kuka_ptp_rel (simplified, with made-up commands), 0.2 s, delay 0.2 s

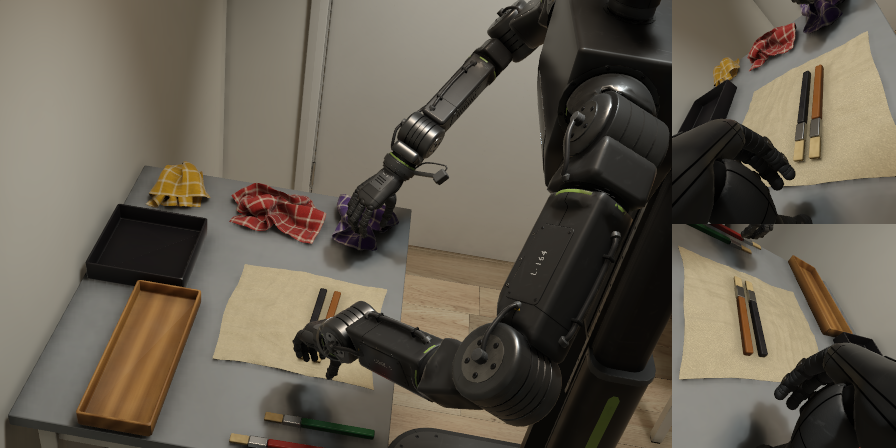R joints 13 57 -66 111 23 -29 21, 340 -172 93, 0 0 -100, 70 71 0, 39, tips 12 14 104, 18 65 105, 3 66 105, -11 66 102, -23 67 92. L joints 24 54 -70 99 59 -26 -19, 378 181 79, 0 1 -100, -52 85 1, 29, tips 12 -18 104, 18 -60 105, 4 -60 105, -11 -61 102, -23 -63 92. Torso joints 914. Base. Camera 336 1093 1111, 5 -78 -63, -98 -15 11

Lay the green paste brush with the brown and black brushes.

L: PTP_REL {A1 1.10, A2 -0.04, A3 -0.63, A4 -3.67, A5 11.80, A6 -3.37, A7 -16.57}
